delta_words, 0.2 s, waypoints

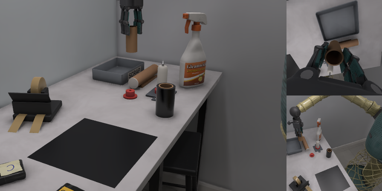R -43 216 1198, 1 100 -2, 83 0 55, 45. Base. Camera 440, 1 39 92, 100 -2 0

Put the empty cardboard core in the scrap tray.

R left 32 down 21 away 37 tipaway 1 close 2 B500500500
